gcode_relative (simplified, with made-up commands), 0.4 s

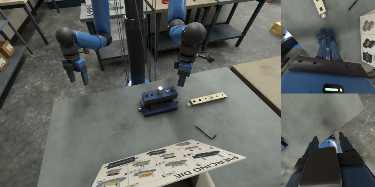R 431 -417 151, 18 -10 -98, -50 -87 0, 70. L 609 69 188, 7 -2 -100, 84 -54 7, 18. Base. Camera 996 -209 645, -62 13 -77, 24 97 -3

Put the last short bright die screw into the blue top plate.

T2 G91 G1 X10.6 Y36.8 Z-4.9 A-0.7 B2.1 C38.2 S17.6
